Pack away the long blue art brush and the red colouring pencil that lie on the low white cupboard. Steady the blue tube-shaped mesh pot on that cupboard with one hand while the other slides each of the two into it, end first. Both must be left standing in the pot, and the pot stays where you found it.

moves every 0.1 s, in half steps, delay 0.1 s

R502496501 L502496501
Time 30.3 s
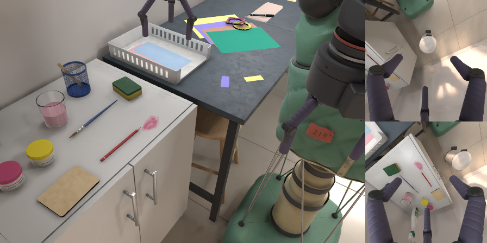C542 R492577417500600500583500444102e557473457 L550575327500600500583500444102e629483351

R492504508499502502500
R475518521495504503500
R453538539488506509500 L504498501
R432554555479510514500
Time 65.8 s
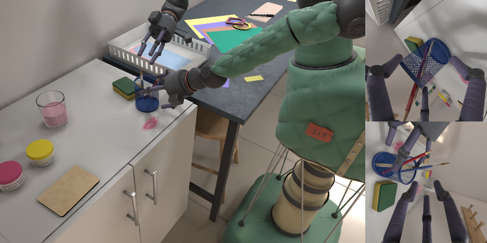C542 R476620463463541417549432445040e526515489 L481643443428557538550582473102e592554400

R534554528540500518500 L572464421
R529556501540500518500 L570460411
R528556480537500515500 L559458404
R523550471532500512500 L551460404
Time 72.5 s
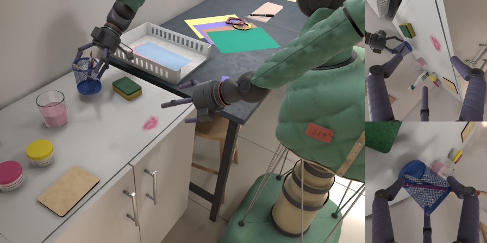C542 R421639463457560433556459428093e506541481 L498632415428557538551582473102e606537382

R446524529
R464524520
R483524513
R495516505
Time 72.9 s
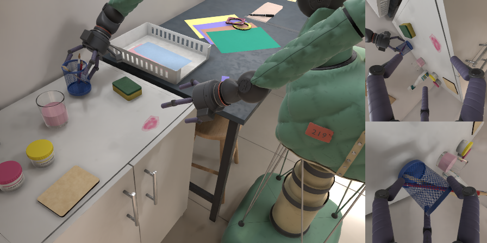C542 R413644467457560433556460428093e504553481 L498632415428557538551582473102e606537382

hold
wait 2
R504498499500500500510
hold
hold
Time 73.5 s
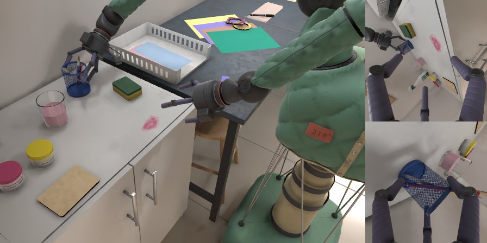C542 R413645467456560433556460428093e504554481 L498632415428557539551582473102e606537382

hold
hold
hold
R508488508
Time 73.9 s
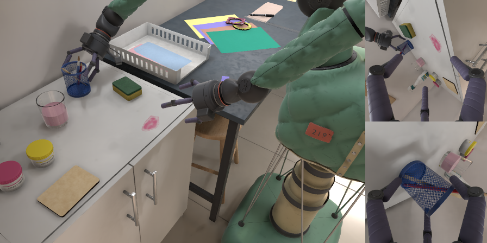C542 R413645467456560433556460428102e504554481 L498632415428557539551582473102e606537382

R517480525
R530462544
R541444560
R547428568
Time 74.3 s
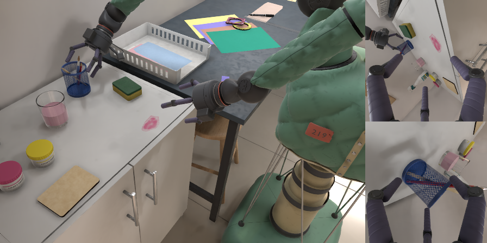C542 R417641473456560433556460427102e506549484 L498632415428557539551582473102e606537382

R548418572
R547412568
R546408564
R542414555
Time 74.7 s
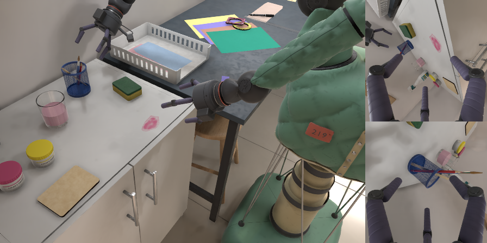C542 R424627485456560433556460427102e512537489 L498632415428557539551582473102e606537382

R533424545
R522446529
R512468515
hold
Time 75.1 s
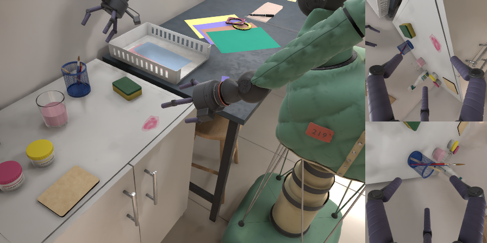C542 R428617491456560433556460427102e515530491 L498632415428557539551582473102e606537382

hold
hold
hold
hold
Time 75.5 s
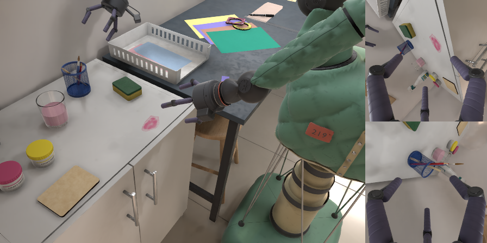C542 R428616491456560433556460428102e515530491 L498632415428557539551582473102e606537382

hold
hold
hold
R504496501
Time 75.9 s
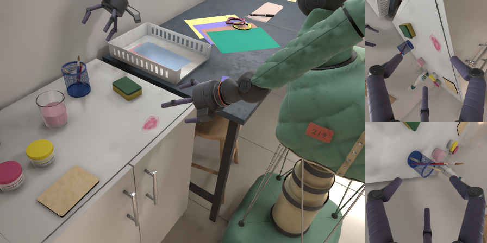C542 R428616491456560433556460428102e515530491 L498632415428557539551582473102e606537382

done
